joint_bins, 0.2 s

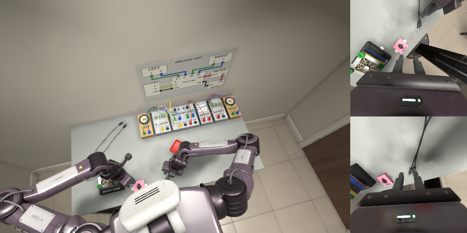R joints 50 45 -93 115 -54 -30 -8, 294 -60 887, 0 29 -96, -47 -84 -26, 27. L joints 87 58 -104 135 -68 -2 -70, 288 132 1031, -12 -24 -96, -80 -55 23, 27. Torso joints 873. Base. Camera 69 -29 2067, 43 -13 -89, -28 -96 0

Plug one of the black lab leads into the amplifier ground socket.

128 112 134 106 103 159 153 62 133 126 132 128 118 144 129 62 128 128 128 128
